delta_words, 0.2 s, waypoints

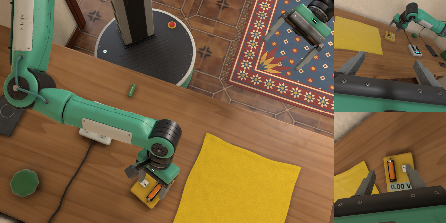R -46 857 53, -18 86 -48, -77 18 61, 67. L 319 712 404, -66 32 -68, -75 -27 60, 110. Camera 954, 0 95 31, 100 0 0

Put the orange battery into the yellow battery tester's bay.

R left 7 up 26 away 19 tipnear 1 ccw 2 tipright 7 open 3 L right 0 tipaway 0
